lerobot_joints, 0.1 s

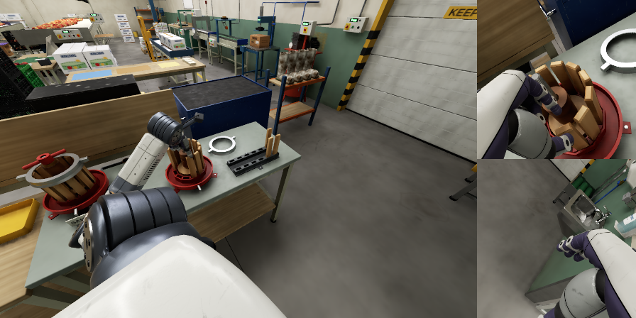R joints 112 67 -60 90 -96 106 -159, 490 -426 549, 0 0 -100, 100 0 0, 96, tips 15 -12 123, 21 106 124, 4 106 125, -13 107 122, -28 104 102. L joints -30 40 60 131 31 -101 63, 286 593 210, 22 -4 -97, -19 -98 0, 15, tips 16 -25 124, 16 -68 126, 7 -43 69, -10 -40 60, -21 -39 55. Torso joints 731. Head 50 43. Camera 103 63 649, 48 56 -68, 76 -65 0
{"right_j1.pos": 112.2, "right_j2.pos": 67.2, "right_j3.pos": -60.1, "right_j4.pos": 90.4, "right_j5.pos": -95.8, "right_j6.pos": 106.1, "right_j7.pos": -159.2, "right_grip.pos": 100, "right_thumb_x.pos": 14.9, "right_thumb_y.pos": -12.0, "right_thumb_z.pos": 123.1, "right_index_x.pos": 21.1, "right_index_y.pos": 105.6, "right_index_z.pos": 124.2, "right_middle_x.pos": 3.9, "right_middle_y.pos": 106.3, "right_middle_z.pos": 125.3, "right_ring_x.pos": -12.5, "right_ring_y.pos": 106.7, "right_ring_z.pos": 121.6, "right_little_x.pos": -28.1, "right_little_y.pos": 104.4, "right_little_z.pos": 102.2, "left_j1.pos": -30.1, "left_j2.pos": 39.6, "left_j3.pos": 59.8, "left_j4.pos": 131.0, "left_j5.pos": 31.0, "left_j6.pos": -101.3, "left_j7.pos": 63.4, "left_grip.pos": 16, "left_thumb_x.pos": 16.1, "left_thumb_y.pos": -25.1, "left_thumb_z.pos": 124.4, "left_index_x.pos": 16.0, "left_index_y.pos": -67.9, "left_index_z.pos": 125.7, "left_middle_x.pos": 6.7, "left_middle_y.pos": -43.1, "left_middle_z.pos": 68.8, "left_ring_x.pos": -9.8, "left_ring_y.pos": -40.4, "left_ring_z.pos": 60.1, "left_little_x.pos": -21.4, "left_little_y.pos": -39.3, "left_little_z.pos": 54.5, "t1.pos": 731.4, "pan.pos": 49.6, "tilt.pos": 42.5}

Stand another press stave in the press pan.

{"right_j1.pos": 112.1, "right_j2.pos": 67.1, "right_j3.pos": -60.2, "right_j4.pos": 90.2, "right_j5.pos": -95.9, "right_j6.pos": 106.1, "right_j7.pos": -159.2, "right_grip.pos": 100, "right_thumb_x.pos": 14.9, "right_thumb_y.pos": -12.0, "right_thumb_z.pos": 123.1, "right_index_x.pos": 21.1, "right_index_y.pos": 105.6, "right_index_z.pos": 124.3, "right_middle_x.pos": 3.9, "right_middle_y.pos": 106.3, "right_middle_z.pos": 125.3, "right_ring_x.pos": -12.6, "right_ring_y.pos": 106.7, "right_ring_z.pos": 121.6, "right_little_x.pos": -28.1, "right_little_y.pos": 104.3, "right_little_z.pos": 102.2, "left_j1.pos": -25.3, "left_j2.pos": 46.4, "left_j3.pos": 53.4, "left_j4.pos": 129.5, "left_j5.pos": 31.0, "left_j6.pos": -105.1, "left_j7.pos": 69.1, "left_grip.pos": 15, "left_thumb_x.pos": 15.8, "left_thumb_y.pos": -25.9, "left_thumb_z.pos": 124.4, "left_index_x.pos": 15.5, "left_index_y.pos": -67.9, "left_index_z.pos": 125.7, "left_middle_x.pos": 6.6, "left_middle_y.pos": -43.2, "left_middle_z.pos": 72.9, "left_ring_x.pos": -9.9, "left_ring_y.pos": -40.9, "left_ring_z.pos": 63.6, "left_little_x.pos": -21.2, "left_little_y.pos": -39.3, "left_little_z.pos": 57.5, "t1.pos": 731.2, "pan.pos": 49.5, "tilt.pos": 42.5}
